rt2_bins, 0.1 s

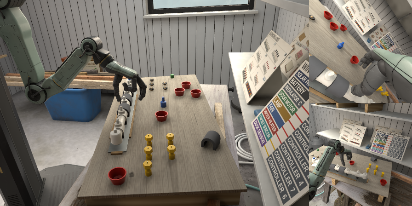R 490 -163 844, -1 -19 -98, 96 -26 4, 76, tips 19 8 148, 31 104 150, 8 103 150, -14 48 80. Base. Camera 396 -1098 1264, 19 88 -44, 97 -24 -7

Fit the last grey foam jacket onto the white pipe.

0 141 114 127 132 127 121 86 128 128 128 128 128 128 128 128 128 128 128 128 128 128 128
